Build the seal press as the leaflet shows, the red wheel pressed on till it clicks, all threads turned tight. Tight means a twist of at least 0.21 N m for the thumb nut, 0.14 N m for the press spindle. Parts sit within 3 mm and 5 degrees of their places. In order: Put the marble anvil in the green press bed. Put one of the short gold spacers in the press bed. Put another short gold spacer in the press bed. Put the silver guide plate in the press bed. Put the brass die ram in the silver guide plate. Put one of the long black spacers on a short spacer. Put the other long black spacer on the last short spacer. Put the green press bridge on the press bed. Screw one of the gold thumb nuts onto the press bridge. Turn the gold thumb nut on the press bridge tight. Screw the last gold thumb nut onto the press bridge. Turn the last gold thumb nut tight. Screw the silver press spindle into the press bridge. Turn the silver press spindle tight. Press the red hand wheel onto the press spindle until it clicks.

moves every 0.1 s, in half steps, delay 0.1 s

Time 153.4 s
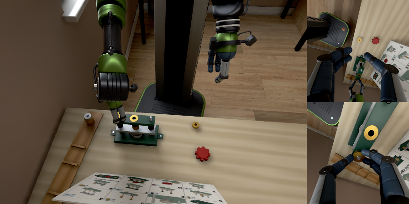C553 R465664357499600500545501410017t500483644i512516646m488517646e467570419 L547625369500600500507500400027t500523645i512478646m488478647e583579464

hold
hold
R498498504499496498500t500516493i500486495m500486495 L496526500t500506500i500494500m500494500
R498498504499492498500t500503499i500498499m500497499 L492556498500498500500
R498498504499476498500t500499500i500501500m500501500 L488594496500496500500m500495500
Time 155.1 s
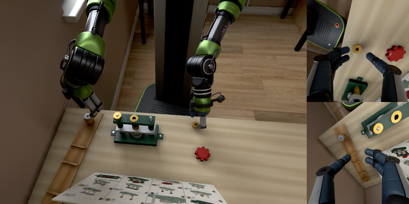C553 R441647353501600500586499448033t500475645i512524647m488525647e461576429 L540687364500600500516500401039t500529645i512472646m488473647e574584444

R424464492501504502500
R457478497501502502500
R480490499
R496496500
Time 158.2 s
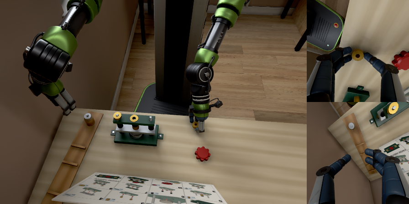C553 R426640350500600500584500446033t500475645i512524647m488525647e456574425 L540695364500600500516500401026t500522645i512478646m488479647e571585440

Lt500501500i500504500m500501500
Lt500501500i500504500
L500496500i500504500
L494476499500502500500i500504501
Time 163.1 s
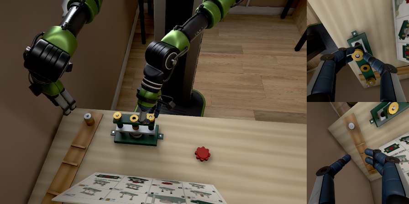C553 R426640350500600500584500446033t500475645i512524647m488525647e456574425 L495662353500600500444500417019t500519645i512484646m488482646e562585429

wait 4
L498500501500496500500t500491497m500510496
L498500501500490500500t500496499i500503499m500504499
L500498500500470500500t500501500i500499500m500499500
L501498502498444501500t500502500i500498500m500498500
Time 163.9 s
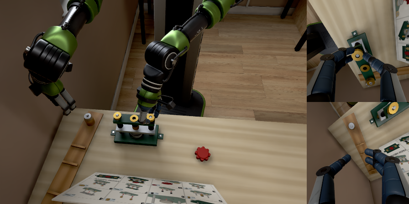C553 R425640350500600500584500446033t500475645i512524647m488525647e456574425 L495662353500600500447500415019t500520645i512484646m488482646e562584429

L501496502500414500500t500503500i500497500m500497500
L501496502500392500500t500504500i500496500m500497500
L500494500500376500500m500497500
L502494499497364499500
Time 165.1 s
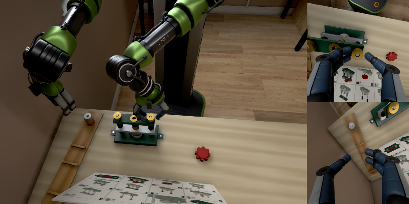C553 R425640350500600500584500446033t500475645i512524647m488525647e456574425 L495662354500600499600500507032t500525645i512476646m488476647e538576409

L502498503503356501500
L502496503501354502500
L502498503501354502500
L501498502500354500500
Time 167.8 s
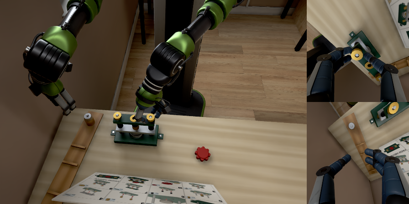C553 R425640350500600500584500446033t500475645i512524647m488525647e456574425 L494662353500600500423500436026t500522646i512478647m488478647e563585429

Lt500499500i500506500m500505500
L502500503500508500500i500501500m500505500
L502500503500514500500t500495498i500503498m500502499
L499500503500528500500t500489496i500506497m500505498
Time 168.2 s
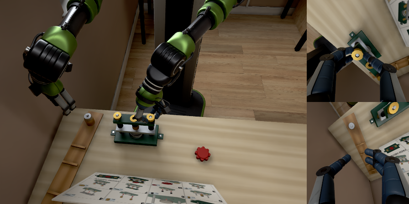C553 R425640350500600500584500446033t500475645i512524647m488525647e456574425 L495662353500600500421500439022t500521646i512481648m488482647e563585429

L499500503500546500500t500484494i500510497m500508497
L500498504500574500500i500510497m500508497
L502498503500598500500
L502498503500620500500t500487495
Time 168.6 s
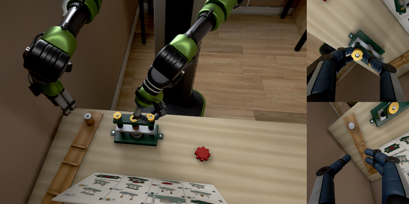C553 R425640350500600500584500446033t500475645i512524647m488525647e456574425 L494662354500600500408500460019t500519645i512482647m488483646e562584427

L500498504500632500500
L502498506501640502500
L503498505501642502500
L502498503503644501500
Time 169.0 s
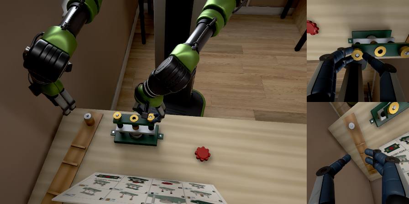C553 R425640350500600500584500446033t500475645i512524647m488525647e456574425 L495662354501600499405501532018t500519645i512482647m488484646e557583418

L503498505502642499500
L503498505502642499500
L505498504502642499500
L504498502502642499500
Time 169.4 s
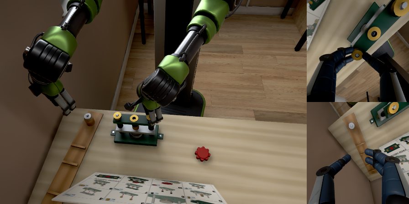C553 R425640350500600500584500446033t500475645i512524647m488525647e456574425 L495663354500600499461501592018t500518645i512482647m488483646e548578406

L504498502502642499500
L504498502502642499500
L504498502502642499500
L504498502502642499500
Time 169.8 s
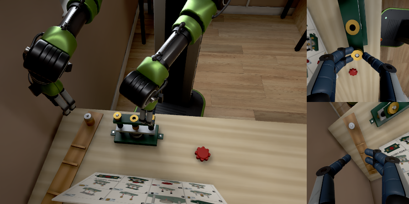C553 R425640350500600500584500446033t500475645i512524647m488525647e456574425 L495663354499600499544501590018t500518645i512482647m488483646e539573400

L504498502500642500500
L503498501499642498500
L503498501499644498500
L501498502499644498500
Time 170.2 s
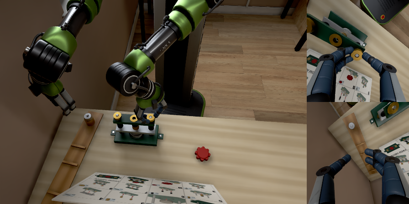C553 R425640350500600500584500446033t500475645i512524647m488525647e456574425 L495663354499600500596501528018t500518645i512482647m488483646e537574405

L501498502500644500500
L501498502498642501500
L501498502498642501500
L501498502498644501500
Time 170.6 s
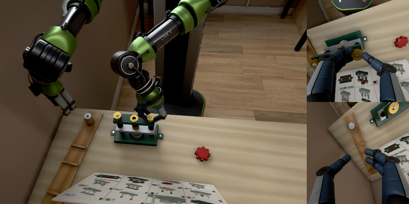C553 R425640350500600500584500446033t500475645i512524647m488525647e456574425 L495663353500600501584500446018t500518645i512482647m488483646e544579415

L499498503498644501500
L499498503499640503500
L500498504499634503500
L500498504499624503500
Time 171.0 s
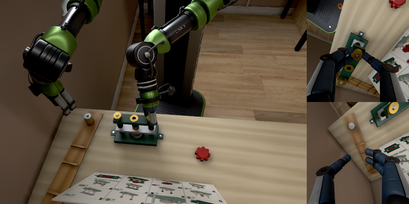C553 R425640350500600500584500446033t500475645i512524647m488525647e456574425 L495663353501600501516501401018t500518645i512482647m488483646e555583424

L500498504498612504500
L499498503498582504500
L501498502499546506500
hold
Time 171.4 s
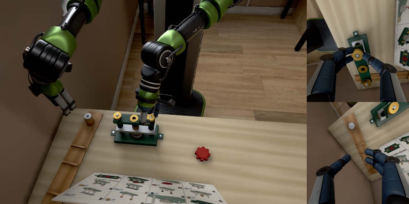C553 R425640350500600500584500446033t500475645i512524647m488525647e456574425 L495663353502600500451501413018t500519645i512483646m488484646e561584428

hold
hold
Lt500488496
L502498503499496503500t500494499i500504499m500504499
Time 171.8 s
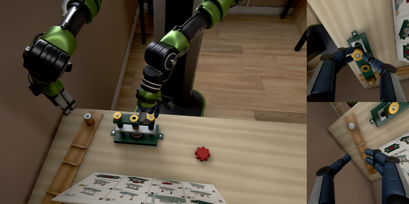C553 R425640350500600500584500446033t500475645i512524647m488525647e456574425 L495663353501600500444500417018t500519645i512483646m488483646e562584429

L502496503499490503500t500501500i500499500m500499500
L501496502501468502500t500502500i500498500m500498500
L501496502501444502500t500502499i500497500m500497500
L501496502501414502500t500503499i500496500m500496500
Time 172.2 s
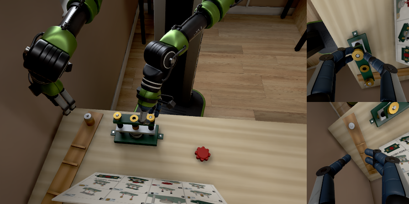C553 R425640350500600500584500446033t500475645i512524647m488525647e456574425 L495663353501600500452500412023t500522646i512481647m488482646e562584429

L501496502500392500500t500504500i500495500m500495500
L501496502498374501500t500504500
L500496500497364499500t500502500i500497500m500497500
L500496500497358499500
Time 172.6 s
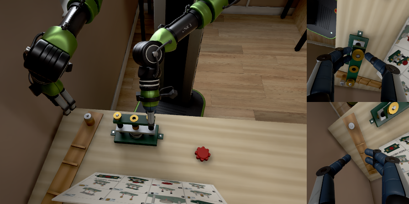C553 R425640350500600500584500446033t500475645i512524647m488525647e456574425 L495662354500600501514501401031t500526645i512477647m488477646e558584426

L500496500499354498500m500499500
L503496501500354500500
L501498502500354500500
L502498503502354499500
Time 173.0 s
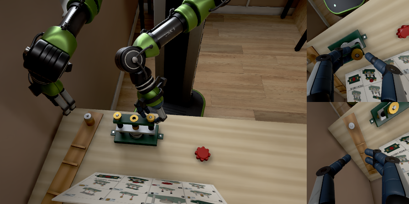C553 R425640350500600500584500446033t500475645i512524647m488525647e456574425 L495662354499600500584500446033t500526645i512476647m488476646e546580417

L502498503502354499500
L502498503502356499500
L502498503502356499500
L502496503503356501500
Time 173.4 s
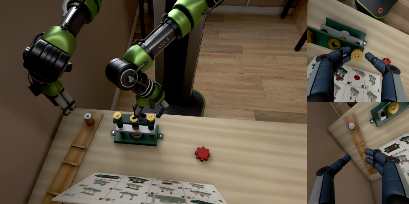C553 R425640350500600500584500446033t500475645i512524647m488525647e456574425 L495662354500600499596500528033t500526645i512476647m488476646e537575406

L502496503503354501500
L502498503501354502500
L499498503500354500500
L499498503500356500500
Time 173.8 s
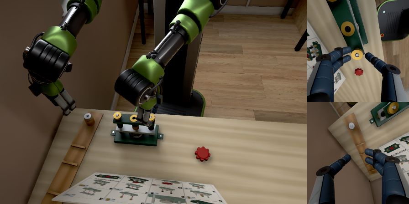C553 R425640350500600500584500446033t500475645i512524647m488525647e456574425 L495662354500600499541501591033t500526645i512476647m488476646e538573400

L499498503501356502500
L501498502501354502500
L501498502501354502500
L501498502501354502500
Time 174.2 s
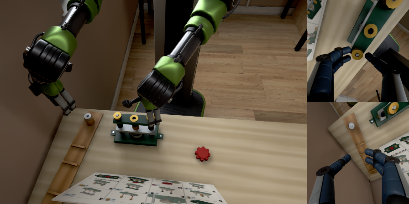C553 R425640350500600500584500446033t500475645i512524647m488525647e456574425 L495662354500600499457501590033t500526645i512476647m488476646e547577405

L501498502501356502500
L499500503498356501500
L501500502498356501500
L501500502498362501500
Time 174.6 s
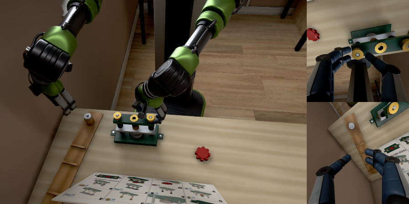C553 R425640350500600500584500446033t500475645i512524647m488525647e456574425 L495662354501600501403501526033t500526645i512476647m488476646e556582417

L500500500498370501500
L500500500498388501500
L497500499497406502500
L497500499497436502500
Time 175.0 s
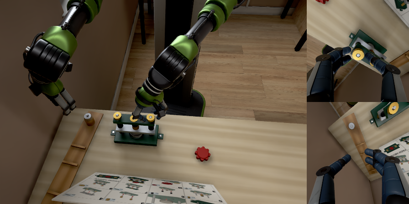C553 R425640350500600500584500446033t500475645i512524647m488525647e456574425 L495662354500600501411501454033t500526645i512476647m488476646e562584427

L498500501498466501500
hold
hold
hold
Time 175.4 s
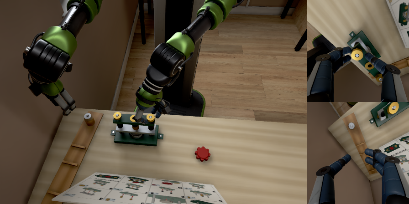C553 R425640350500600500584500446033t500475645i512524647m488525647e456574425 L494663353500600500423500436033t500526645i512476647m488476646e563585429

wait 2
L501498502499502498500t500496500i500505500m500505500
L502498503499504498500
Li500505500
L502498503500504500500t500496501i500505500m500505500
L501498502500506500500i500505500m500504500
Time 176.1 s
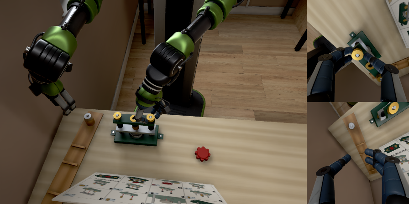C553 R425640350500600500584500446033t500475645i512524647m488525647e456574425 L495662354500600500422500437025t500522645i512480647m488480646e563585429

L501498502500512500500t500496500i500505500m500505500
L501500502500524500500t500501500i500502500m500499500
L501500502500542500500t500494498i500504499m500504499
L501500502500570500500t500489496i500507497m500507497
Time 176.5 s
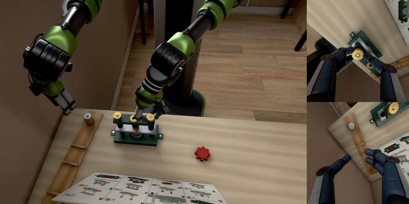C553 R425640350500600500584500446033t500475645i512524647m488525647e456574425 L495662354501600500418500442021t500521646i512483647m488482647e563584428

L499500503500594500500t500487496i500508497m500509497
L500500504500616500500t500490497i500506498m500507498
L500498504501630502500t500489496i500507497
L500498504501638502500t500491497i500506498
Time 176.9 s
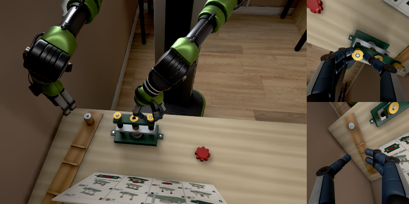C553 R425640350500600500584500446033t500475645i512524647m488525647e456574425 L495663354501600499401501488019t500520645i512484647m488483646e561584424

L500498504501642502500t500490497
L503498505500644500500t500491497
L503498505500644500500
L503498505502642499500
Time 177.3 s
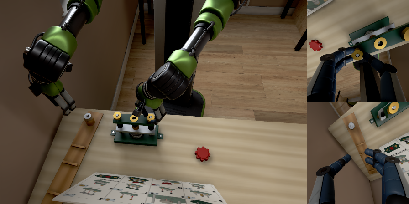C553 R425640350500600500584500446033t500475645i512524647m488525647e456574425 L495663354500600499424501565019t500520645i512483647m488483647e554581413

L503498505502642499500
L503498505503642498500
L505498504502642499500i500508497m500508497
L504498502502642499500t500491497i500509497m500509497
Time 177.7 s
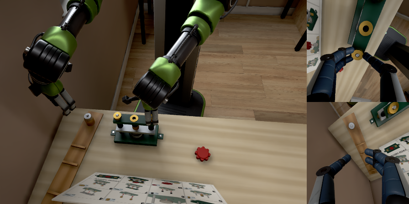C553 R425640350500600500584500446033t500475645i512524647m488525647e456574425 L495663354499600499498501600019t500519645i512483647m488482647e544575402

L504498502502642499500t500489496i500510496m500510496
L504498502501642497500t500488496i500511496m500511496
L504498502499642498500
L504498502500642500500
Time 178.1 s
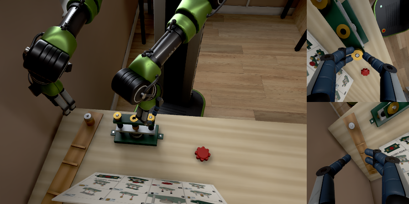C553 R425640350500600500584500446033t500475645i512524647m488525647e456574425 L495663354499600500574501568019t500519645i512483647m488482646e537572401

L503498501500644500500t500489496
L503498501500644500500
L503498501497644499500
L503498501497642499500
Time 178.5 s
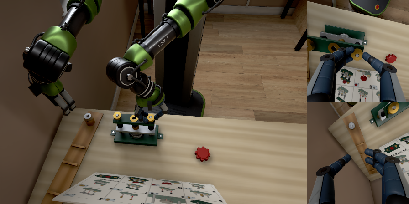C553 R425640350500600500584500446033t500475645i512524647m488525647e456574425 L495663354499600501599501490019t500519645i512483647m488482646e539576409

L501498502498642501500
L501498502498644501500
L501498502498644501500
L501498502498642501500
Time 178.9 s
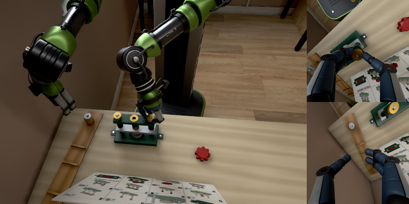C553 R425640350500600500584500446033t500475645i512524647m488525647e456574425 L495663353501600502559501419019t500519645i512484646m488482646e549581419

L501498502499636503500
L501498502498628504500
L501498502499614506500
L501498502499588506500
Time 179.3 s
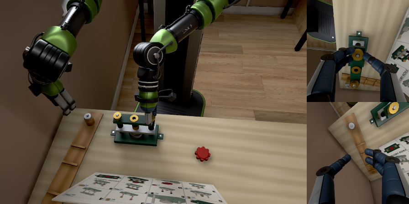C553 R425640350500600500584500446033t500475645i512524647m488525647e456574425 L495663354502600502481502402019t500520645i512485646m488483646e559584427

L501498502499552506500
L500498500498524504500
hold
hold
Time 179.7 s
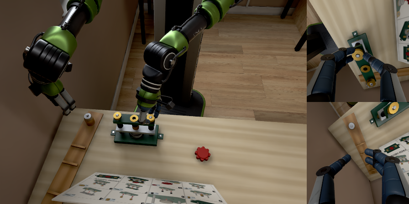C553 R425640350500600500584500446033t500475645i512524647m488525647e456574425 L495663354502600500445501417019t500520645i512485646m488483646e562584429

hold
L501498502499496503500t500493498i500505498m500506498
L501496502499488503500t500499500i500501500m500501500
L501496502499468503500t500501500i500499500m500499500
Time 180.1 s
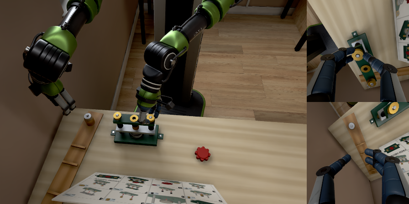C553 R425640350500600500584500446033t500475645i512524647m488525647e456574425 L495663354502600500444500417019t500520645i512484646m488483646e562584429

L501496502501444502500t500503500i500497500m500497500
L501496502501414502500t500503500i500496500m500496500
L500494500501392502500t500504500i500493500m500495500
L500494500498374501500t500504500i500494500
